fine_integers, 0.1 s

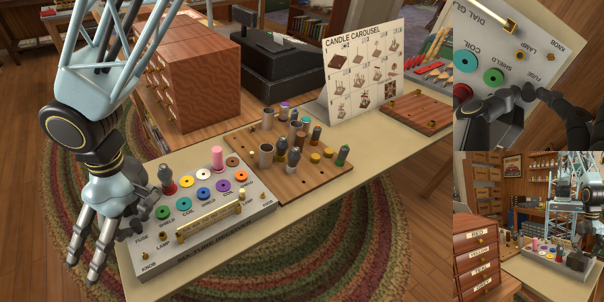R 744 128 85, 0 3 -100, -7 100 3, 23, tips 0 -24 176, 30 124 158, 0 22 178, -30 124 157. Camera 398 239 560, 44 -59 -68, -82 -58 -3
74392,12823,8508,-1023,31380,469,2252,0,-2422,17584,3034,12385,15780,0,2159,17810,-3034,12418,15724

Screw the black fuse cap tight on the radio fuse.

74432,12851,8514,5937,30879,522,392,0,-1023,17084,3034,11585,16480,0,-141,16910,-3034,11718,16324
